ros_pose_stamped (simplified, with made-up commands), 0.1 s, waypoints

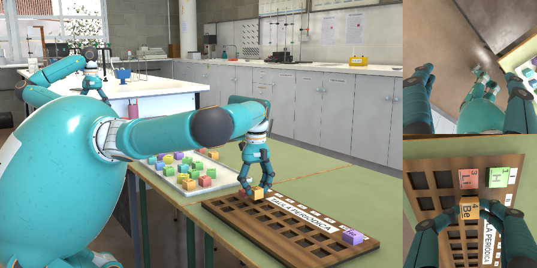R 441 -381 821, 1 0 -100, 100 -5 1, 31, tips 0 -24 146, 12 23 146, -12 23 147. L 221 462 979, -1 1 -100, 69 -72 -1, 126, tips 0 75 145, 12 -74 147, -12 -74 147. Base. Camera -267 -1229 1251, 51 83 -23, 85 -53 -2
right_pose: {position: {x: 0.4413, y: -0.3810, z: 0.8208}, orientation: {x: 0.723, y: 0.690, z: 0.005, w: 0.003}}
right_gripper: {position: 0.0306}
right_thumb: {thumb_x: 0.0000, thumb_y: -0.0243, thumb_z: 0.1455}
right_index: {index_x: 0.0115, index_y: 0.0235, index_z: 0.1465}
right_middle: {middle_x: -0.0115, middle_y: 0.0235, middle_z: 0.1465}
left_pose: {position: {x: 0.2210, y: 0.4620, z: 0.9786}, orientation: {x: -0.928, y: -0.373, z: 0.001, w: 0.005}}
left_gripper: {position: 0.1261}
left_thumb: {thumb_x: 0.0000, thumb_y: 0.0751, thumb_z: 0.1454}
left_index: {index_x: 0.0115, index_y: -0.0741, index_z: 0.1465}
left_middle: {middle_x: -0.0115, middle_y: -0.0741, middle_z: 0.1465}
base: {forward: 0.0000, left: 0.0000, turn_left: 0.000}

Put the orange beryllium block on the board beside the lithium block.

right_pose: {position: {x: 0.4421, y: -0.3810, z: 0.8149}, orientation: {x: 0.726, y: 0.687, z: 0.005, w: 0.003}}
right_gripper: {position: 0.0145}
right_thumb: {thumb_x: 0.0000, thumb_y: -0.0112, thumb_z: 0.1405}
right_index: {index_x: 0.0115, index_y: 0.0135, index_z: 0.1435}
right_middle: {middle_x: -0.0115, middle_y: 0.0135, middle_z: 0.1435}
left_pose: {position: {x: 0.2210, y: 0.4618, z: 0.9783}, orientation: {x: -0.928, y: -0.372, z: 0.000, w: 0.007}}
base: {forward: -0.0001, left: -0.0002, turn_left: 0.000}
